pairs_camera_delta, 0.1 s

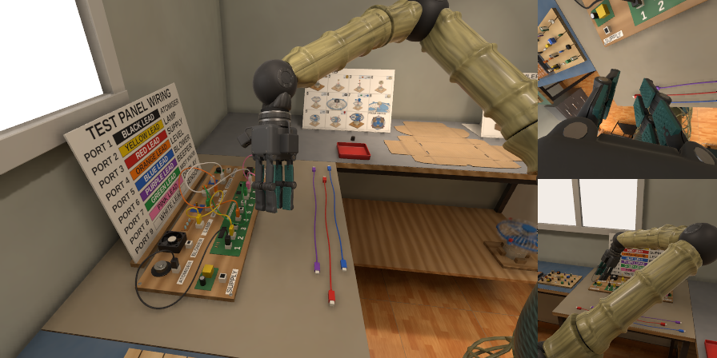R 11 44 537, 0 100 5, 71 -4 70, 34. Camera 462, 0 -86 -51

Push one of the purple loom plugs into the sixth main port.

position x=+29 y=-3 z=-6 rotation rx=-10.6 ry=+12.0 rz=-2.1 grip=+1
